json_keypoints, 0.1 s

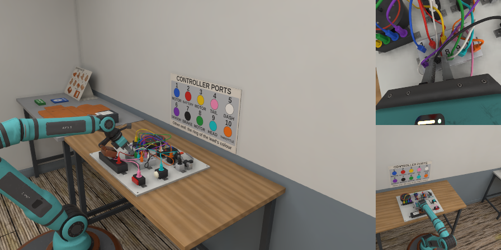R 406 -54 70, 57 -17 -81, -29 -96 0, 16. Base. Camera -463 -1189 725, 72 61 -33, 66 -75 3
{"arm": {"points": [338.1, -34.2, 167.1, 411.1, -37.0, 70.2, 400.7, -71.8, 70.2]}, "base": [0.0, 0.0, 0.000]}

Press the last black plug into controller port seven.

{"arm": {"points": [337.8, -34.0, 168.3, 412.6, -32.1, 71.7, 399.4, -76.5, 71.7]}, "base": [-0.1, -0.1, 0.000]}
